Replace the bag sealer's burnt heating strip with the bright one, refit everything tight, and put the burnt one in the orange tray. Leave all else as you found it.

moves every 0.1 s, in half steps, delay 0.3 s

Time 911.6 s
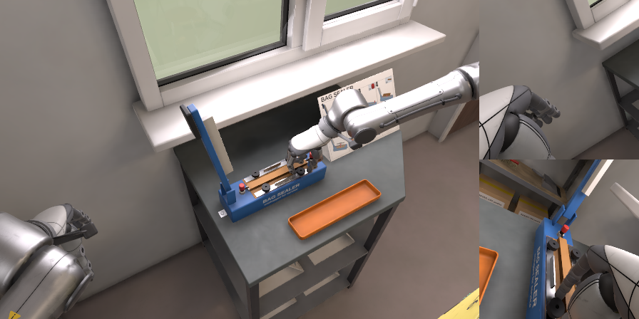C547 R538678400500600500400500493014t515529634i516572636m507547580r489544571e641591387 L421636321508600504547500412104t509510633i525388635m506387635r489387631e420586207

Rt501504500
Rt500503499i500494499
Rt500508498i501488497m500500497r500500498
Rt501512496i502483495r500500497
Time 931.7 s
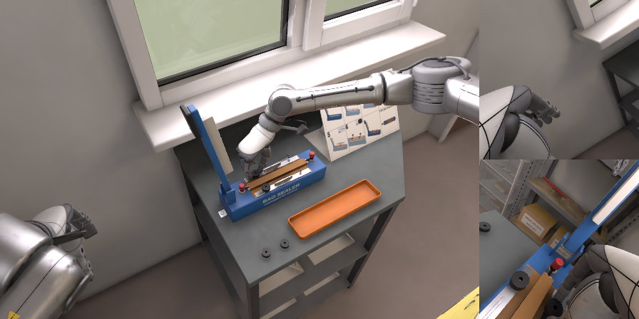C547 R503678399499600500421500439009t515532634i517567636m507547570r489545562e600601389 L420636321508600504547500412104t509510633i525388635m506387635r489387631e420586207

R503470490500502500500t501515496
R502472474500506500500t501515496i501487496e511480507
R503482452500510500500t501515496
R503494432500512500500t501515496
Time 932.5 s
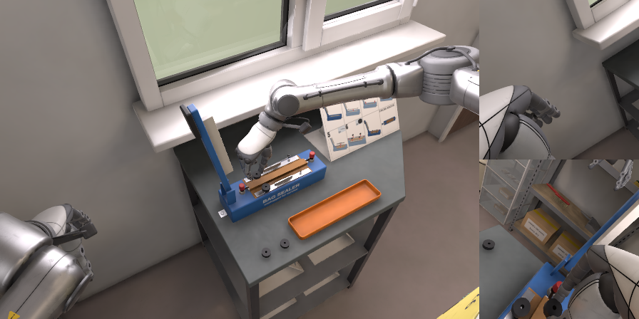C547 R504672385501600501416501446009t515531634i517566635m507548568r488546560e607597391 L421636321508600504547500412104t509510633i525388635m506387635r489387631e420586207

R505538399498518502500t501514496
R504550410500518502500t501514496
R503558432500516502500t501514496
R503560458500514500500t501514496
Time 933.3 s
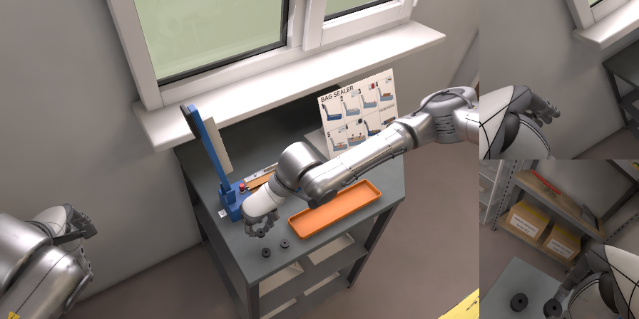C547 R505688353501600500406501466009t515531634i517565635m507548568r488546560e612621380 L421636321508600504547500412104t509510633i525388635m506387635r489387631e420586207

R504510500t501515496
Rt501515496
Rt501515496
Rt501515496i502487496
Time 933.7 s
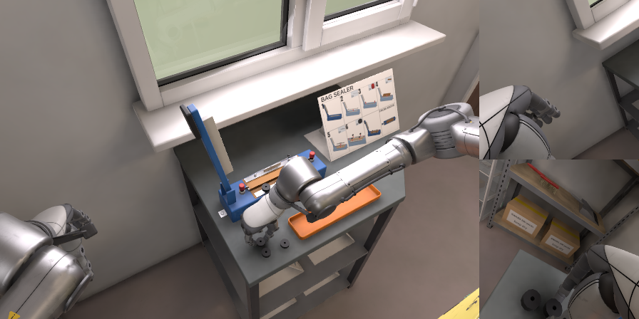C547 R505695352500600500405500468009t515531634i517565635m507548568r488546560e612625378 L421636321508600504547500412104t509510633i525388635m506387635r489387631e420586207

Rt501515496
R502498500t501515496
Rt500507498i501493498
Rt500499500i500499500
Ri500501500
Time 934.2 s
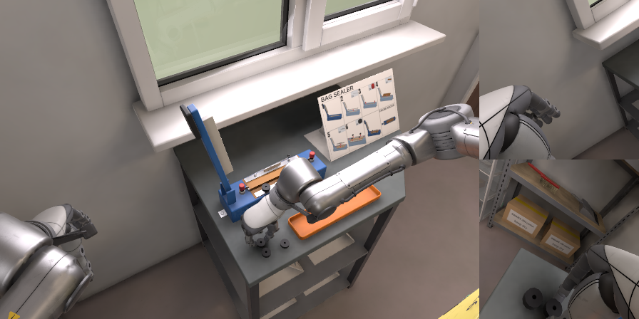C547 R505695352500600500405500468009t515531634i517566635m507548568r488546560e612625378 L421636321508600504547500412104t509510633i525388635m506387635r489387631e420586207

hold
Rt500501500i500501500
Rt500499500i500501500
Rt499496500i499505500m500500501r500500501
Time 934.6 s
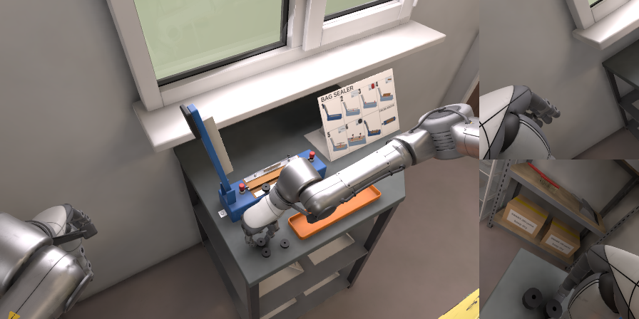C547 R505695352500600500405500468012t515529634i517567635m507548568r488546560e612625378 L421636321508600504547500412104t509510633i525388635m506387635r489387631e420586207

Rt499494499i499509499m500498504r500498505
Rt500497500i500510500m499499508r501499506
Rt500501500i500505500m499500505r501499506
R502492500t500502500i500500501m500500507r500499506
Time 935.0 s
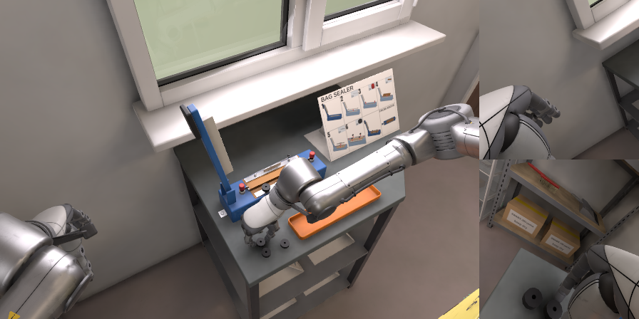C547 R505695352500600500405500468018t514525634i516572635m507547569r488546562e612625378 L421636321508600504547500412104t509510633i525388635m506387635r489387631e420586207

R502482500i500498500m500500505
R505470508500502500500m500499503r500499503
R505460520500506500500m500501502
R509454543500510500500
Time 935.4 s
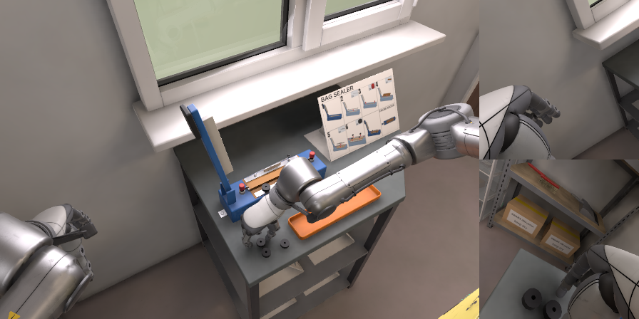C547 R505693352500600500405500468019t515526634i516577636m507546578r489544570e612624379 L421636321508600504547500412104t509510633i525388635m506387635r489387631e420586207

R517448569500514500500
R520446585500518500500
R520444591500520500500
R518448585500518500500
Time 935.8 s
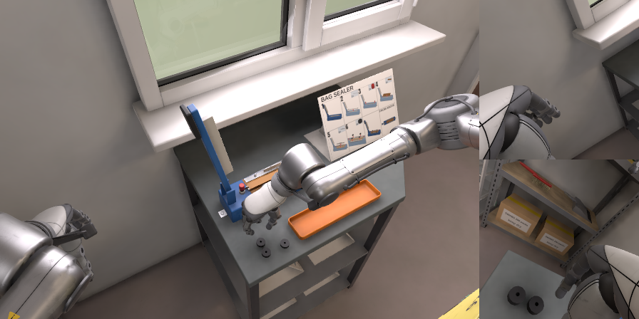C547 R506684361500600500403500475019t515526634i516576635m507547580r489543571e616618382 L421636321508600504547500412104t509510633i525388635m506387635r489387631e420586207

R517458571500514500500
R514468557502510500500
R511480541502508500500
R508490530500506500500
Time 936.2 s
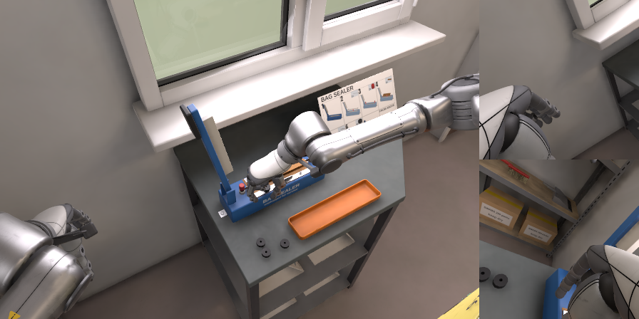C547 R510673380500600500401500488019t515526634i516576635m507547580r489543571e621608386 L421636321508600504547500412104t509510633i525388635m506387635r489387631e420586207

R505500518500504500500
hold
R502502500
hold
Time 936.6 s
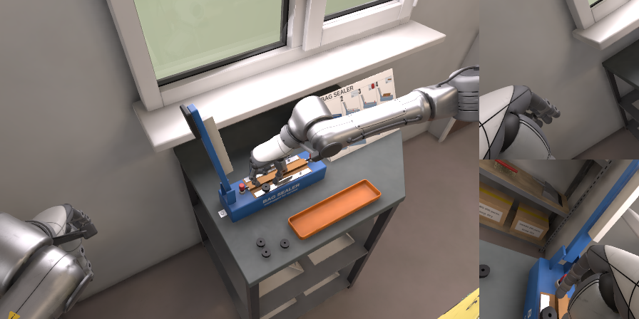C547 R511672386500600500400500492019t515526634i516576635m507547580r489543571e623605387 L421636321508600504547500412104t509510633i525388635m506387635r489387631e420586207

hold
hold
R504510500500502502500
R506522500
R504524500
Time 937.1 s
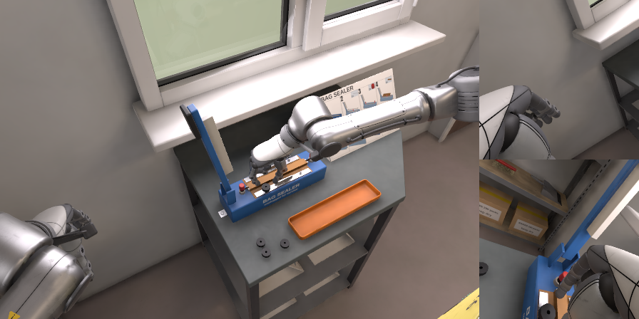C547 R511672386500600500400500492019t515526634i516576635m507547580r489543571e623606387 L421636321508600504547500412104t509510633i525388635m506387635r489387631e420586207

R502520498
R502514500
R504508500
hold
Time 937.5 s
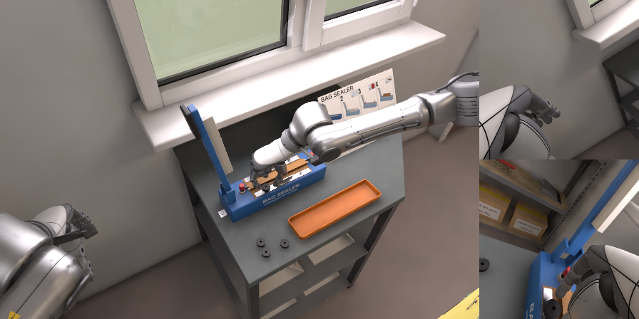C547 R511677386500600500400500493019t515526634i516576635m507547580r489543571e623609386 L421636321508600504547500412104t509510633i525388635m506387635r489387631e420586207

R502500500
hold
hold
Rt500501500i500499500
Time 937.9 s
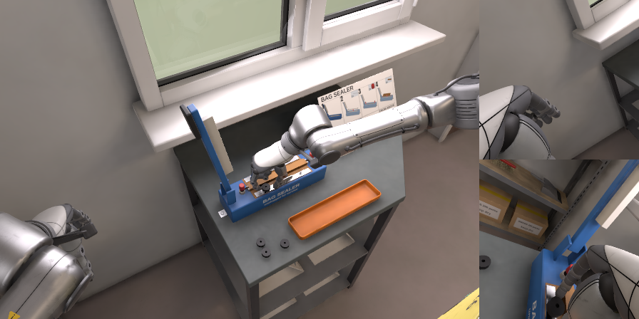C547 R512678386500600500400500493019t515526634i516576635m507547580r489543571e623610385 L421636321508600504547500412104t509510633i525388635m506387635r489387631e420586207

Rt501504500i500496500
hold
Rt501504500i500496500
Rt501503500i500496500
Rt500503500i500495500
Rt501503500i500501500
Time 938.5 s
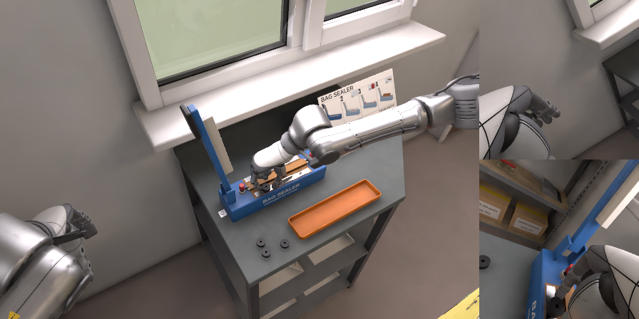C547 R512678386500600500400500493014t515530634i516572635m507547580r489543571e623610385 L421636321508600504547500412104t509510633i525388635m506387635r489387631e420586207

Rt501503500
Rt501503500
Rt500503499i500493498
Rt500507498i501487497m500500497r500500497
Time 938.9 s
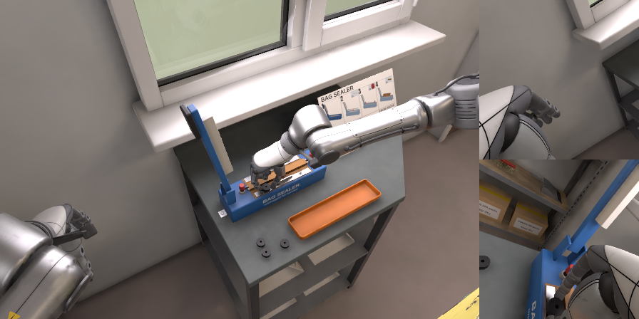C547 R511678386500600500400500493010t516533634i516572636m507547580r489543571e623610385 L421636321508600504547500412104t509510633i525388635m506387635r489387631e420586207

Rt501512496i502483496
R502498498500496500500t501512496m500500496r500500497
R500498498500480500500t501512496i502486496m500500497r500500497
R498498500500464500500t500512496m500500497r500500497
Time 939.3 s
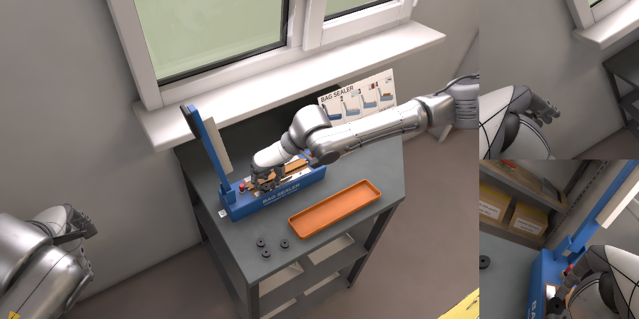C547 R511678386500600500400500493008t516535634i516570635m507547578r489543569e623610385 L421636321508600504547500412104t509510633i525388635m506387635r489387631e420586207

R498498500498454500500t500512496m500500497r500500497
R500496500498452500500t501513496m500500497r500501497
R500496500500452500500t501513496m500500497r500501497
R500496498500452500500t501513496m500500497r500501497
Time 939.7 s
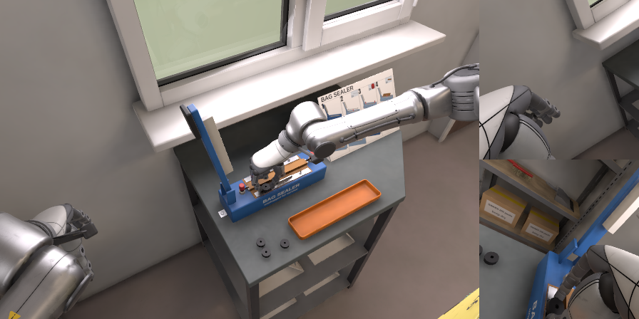C547 R511678386500600500406500467008t516534633i516569635m507548573r489543565e618603389 L421636321508600504547500412104t509510633i525388635m506387635r489387631e420586207

R500498498500452500500t501513496m500500497r500501498
R500496498498454500500t501513496m500500497r500501498
R502490498498470500500t501513496m500501498r500502499
R502484498t501513497i502488497
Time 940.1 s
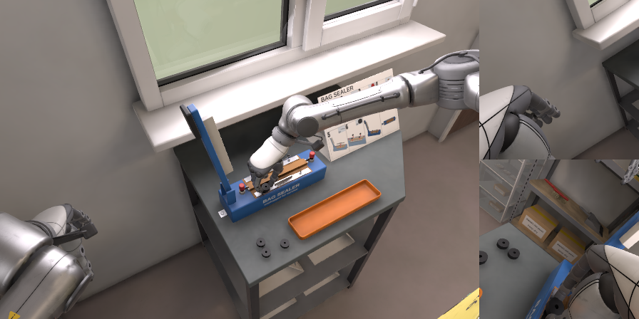C547 R511678386499600500422499437008t516534633i516569635m507548570r489545561e611599390 L421636321508600504547500412104t509510633i525388635m506387635r489387631e420586207

R502480498t501514496
R502478496502502498500t501513496e498484504
R505484484502508498500t501513496i502487496e504482506
R510496467500514500500t500512496
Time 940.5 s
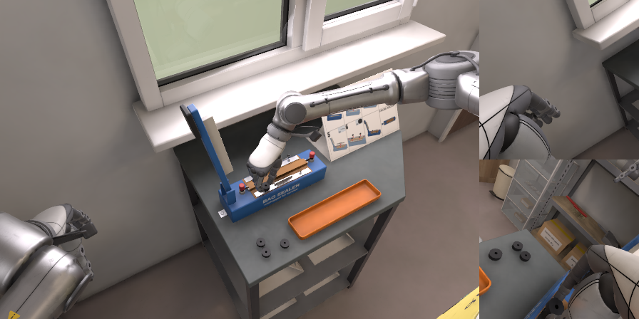C547 R511676386499600499428499430008t516534634i516569635m507549568r489547560e609598390 L421636321508600504547500412104t509510633i525388635m506387635r489387631e420586207

R516518447500522500500t500512497
R519536430500530500500t500512496
R520546420500534500500t501513496
R520548416498534502500t501513496
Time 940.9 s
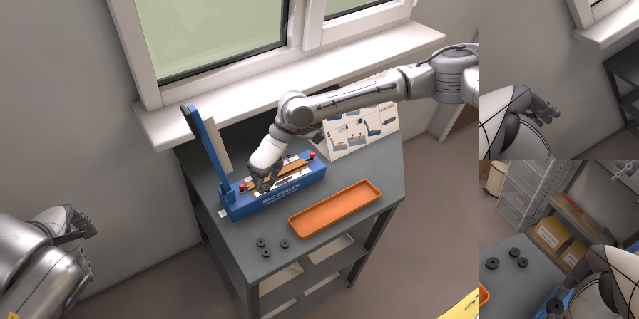C547 R512676380500600500422500438008t516535633i517569635m507549568r489547560e612596391 L421636321508600504547500412104t509510633i525388635m506387635r489387631e420586207

R517548427498530502500t501513496
R514546443500526502500t501513496
R510542465500522502500t501513496
R507536481500516502500t501513496
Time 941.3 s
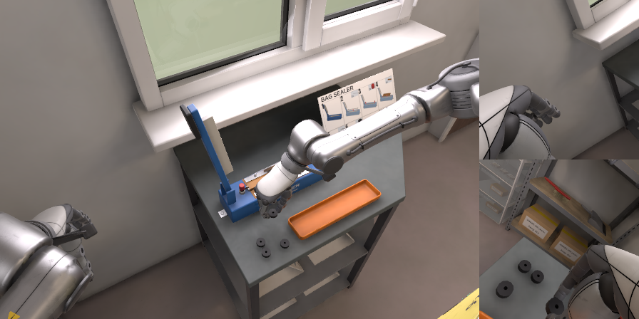C547 R516686364500600499409500458008t516534633i517569635m507549568r489547560e620608387 L421636321508600504547500412104t509510633i525388635m506387635r489387631e420586207

R505528492t501513496
R502520496t501513496
R502510500t501513496
Rt501513496
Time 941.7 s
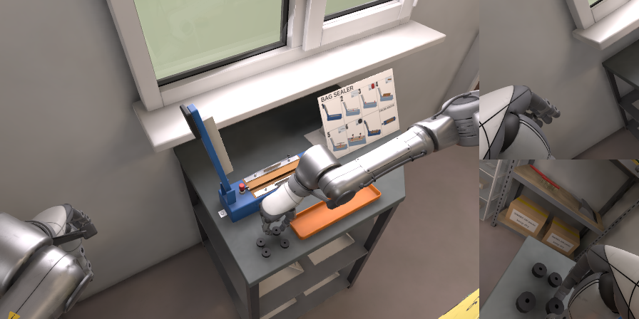C547 R517693359500600499405500469008t516534633i517569635m507549568r489547560e624619381 L421636321508600504547500412104t509510633i525388635m506387635r489387631e420586207

Rt501513496
Rt501513496
Rt501513496
Rt501513496
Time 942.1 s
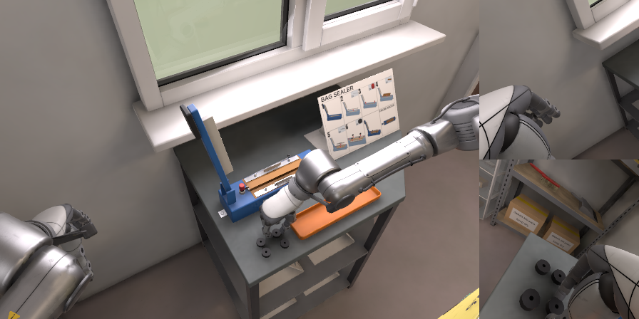C547 R517695359500600500405499468008t516534633i517569635m507549568r489547560e624620380 L421636321508600504547500412104t509510633i525388635m506387635r489387631e420586207

Rt500506498i501493498
Rt500501500i500499500
Rt500499500i500501500
hold
R502500498500502500500t500499500i500501500
Ri500501500
Rt499495500i500505500m500500501
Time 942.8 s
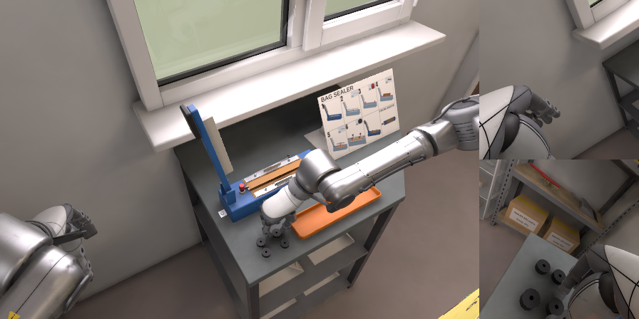C547 R517695359500600500405499468011t516533634i516571636m507549568r489547560e624620380 L421636321508600504547500412104t509510633i525388635m506387635r489387631e420586207

R502498500t498491500i500510500m500499505r500498505
Rt498488500i500515500m500498508r500497507
Rt498488500i500515499m499498508r500497507
Rt498489500i500510500m499500506r500499505
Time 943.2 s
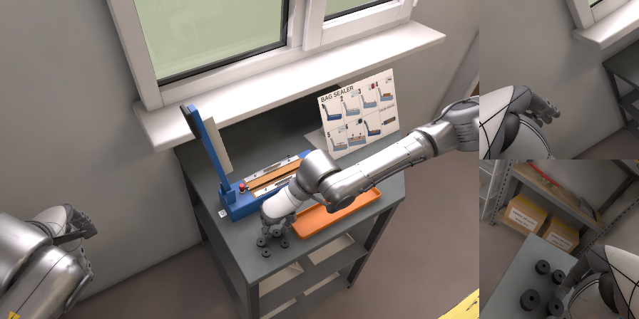C547 R517695359500600499405500469018t515528634i516575635m507548570r489546562e624620380 L421636321508600504547500412104t509510633i525388635m506387635r489387631e420586207

Rt498489500i500508500m500501504r500500504
Rt498490500
hold
Rt500497500
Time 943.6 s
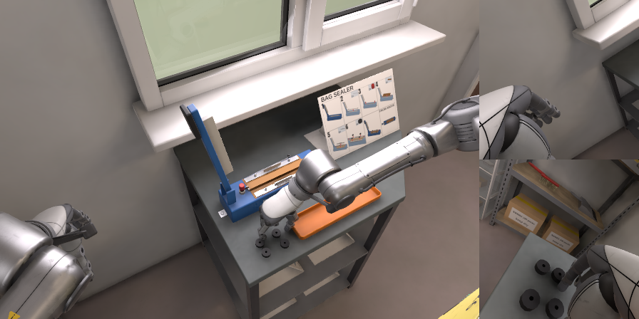C547 R517695359500600499405500469037t513515634i516590635m507547578r489543569e624620380 L421636321508600504547500412104t509510633i525388635m506387635r489387631e420586207

Rt500500499
R502492500t500501500
R502482500
R502468502502498502500
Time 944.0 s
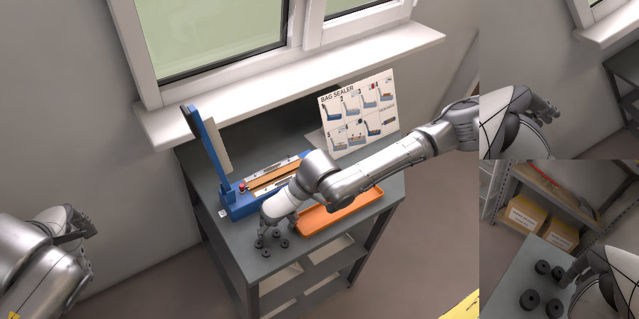C547 R517695359500600500405500469047t511507634i516594635m507547580r489544571e624620380 L421636321508600504547500412104t509510633i525388635m506387635r489387631e420586207

R500456504
R499446520504496502500
R497440540506494504500
R493440565508494505500
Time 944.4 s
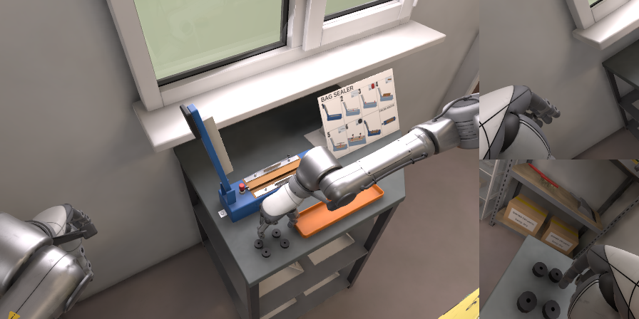C547 R517690359499600500405499469046t512508634i516594635m507547580r489544571e625617382 L421636321508600504547500412104t509510633i525388635m506387635r489387631e420586207

R492448581508492505500
R490458589506492504500
R489466595506494504500
R487470595508494505500
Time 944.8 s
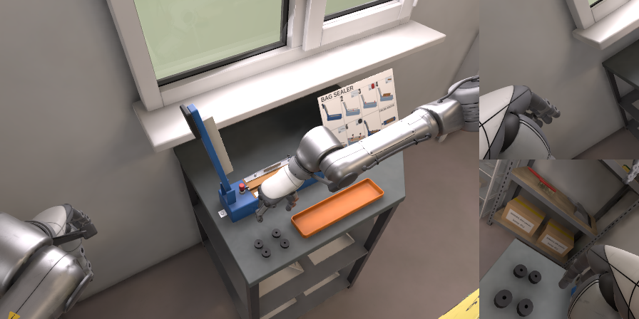C547 R515677372496600506407498464046t512508634i516594635m507547580r489544571e624605387 L421636321508600504547500412104t509510633i525388635m506387635r489387631e420586207

R489470595508492505500
R490472593508492505500
R490474587508494505500
R491480577508496503500
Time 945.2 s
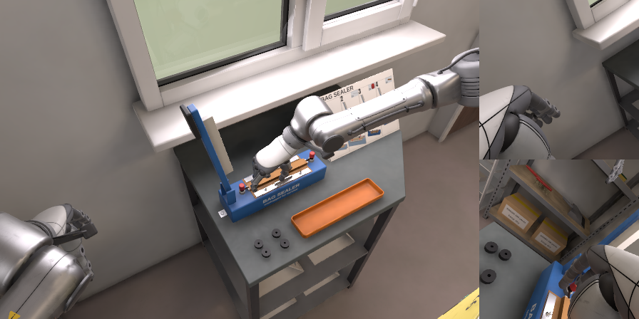C547 R512672389492599510409497460046t512508634i516594635m507547580r489544571e621594391 L421636321508600504547500412104t509510633i525388635m506387635r489387631e420586207

R494488563506496502500
R495498546504496502500
R496506530504498502500
R499512516
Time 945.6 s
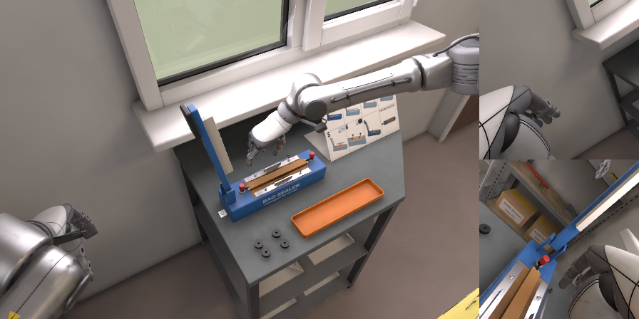C547 R509667409489598515411496455046t512508634i516594635m507547580r489544571e617591392 L421636321508600504547500412104t509510633i525388635m506387635r489387631e420586207

R502512506502498502500
R502508502
hold
hold
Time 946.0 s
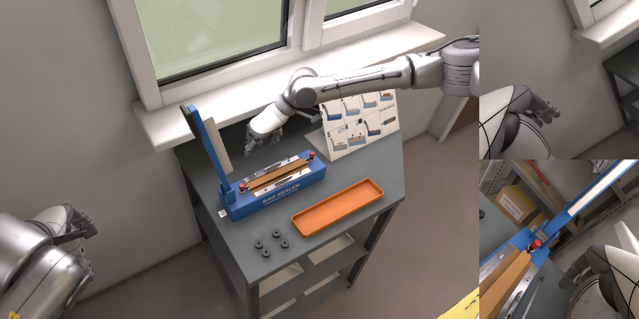C547 R508670414487598516411496454046t512508634i516594635m507547580r489544571e614593392 L421636321508600504547500412104t509510633i525388635m506387635r489387631e420586207

hold
R504510498500502498500
R504522498498502498500
R502544498496500496500
R502560498494500494500e467532490
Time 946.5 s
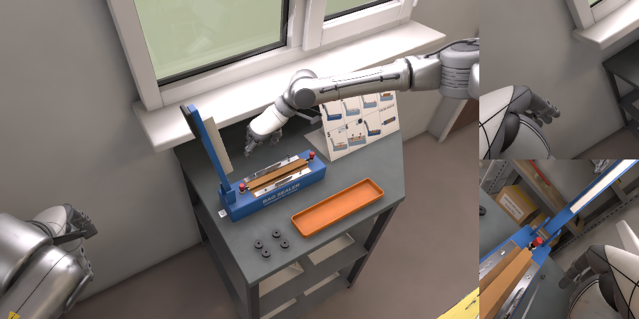C547 R508671414488598516411497454046t512508634i516594635m507547580r489544571e614594392 L421636321508600504547500412104t509510633i525388635m506387635r489387631e420586207

R502566498494502494500e463532491
R502560498494502494500e465534488
R502550498
R502538498498500498500
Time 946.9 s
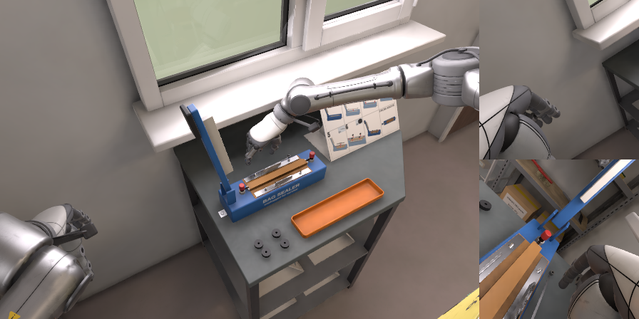C547 R508682413491599512411498454046t512508634i516594635m507547580r489544571e609599390 L421636321508600504547500412104t509510633i525388635m506387635r489387631e420586207

R502526498
R504520500
R502516500500500500500
R502512500
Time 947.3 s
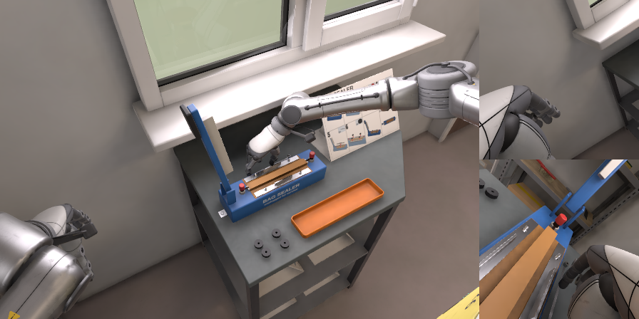C547 R509691413493599510411498455046t512508634i516594635m507547580r489544571e605605388 L421636321508600504547500412104t509510633i525388635m506387635r489387631e420586207

R502508498
R502506500
hold
R500500502502500502500
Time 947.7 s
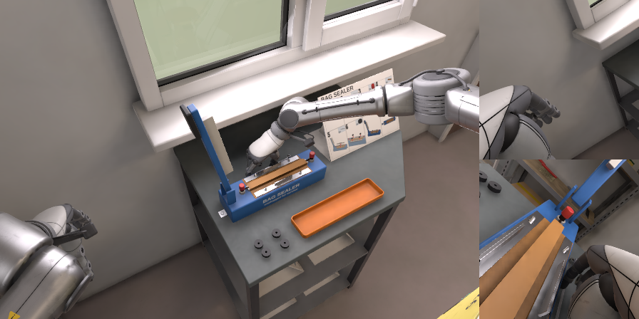C547 R509694413493599509411498455046t512508634i516594635m507547580r489544571e604607387 L421636321508600504547500412104t509510633i525388635m506387635r489387631e420586207

R499502508508502503500
R495502514513502507500
R493502519513502509500
R493502519513504509500
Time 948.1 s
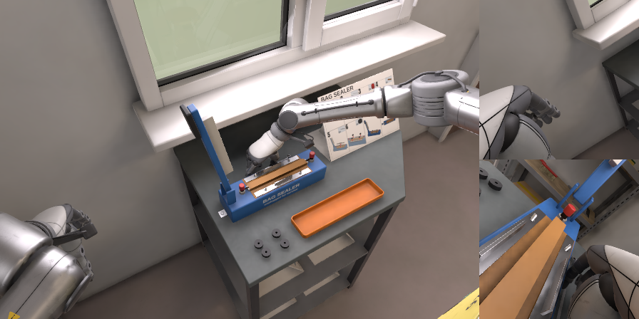C547 R508695414493599511411499455046t512508634i516594635m507547580r489544571e604608387 L421636321508600504547500412104t509510633i525388635m506387635r489387631e420586207

R493502517513504507500
R493502515513504507500
R495502512511502507500
R499502508508502505500
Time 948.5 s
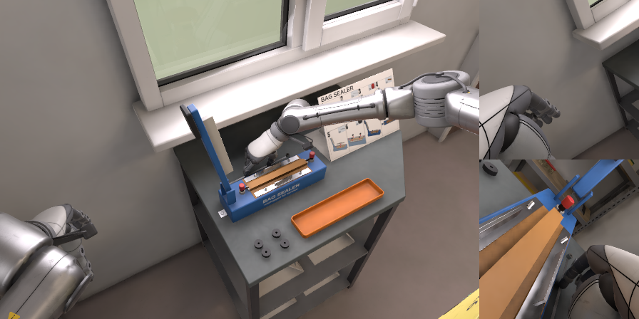C547 R506695418488597521410498457047t512508634i516594635m507547580r489544571e605608387 L421636321508600504547500412104t509510633i525388635m506387635r489387631e420586207

R500502504
hold
hold
R504496498e496494502
